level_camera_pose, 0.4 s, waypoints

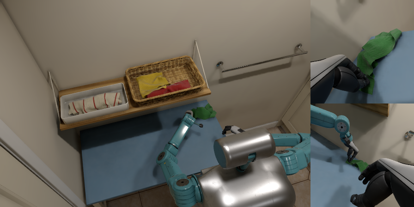R 404 1297 731, -41 91 11, -43 -30 85, 40, tips 15 20 124, 22 74 125, 4 74 126. L 185 1366 898, 0 100 8, -11 8 -99, 0, tips 14 -49 122, 22 -48 125, 7 -50 125. Base. Camera 1386, -3 79 61, 100 3 0
R601824433459591511457470585040t500500500i500500500m500500500 L546841475500600508489508401000t500500500i500500500m500500500 B500500500

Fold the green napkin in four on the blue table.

R601824433459591512457470585040t499501500 L547838475501600505482506402000t502492496i499507497m498503499 B500501500
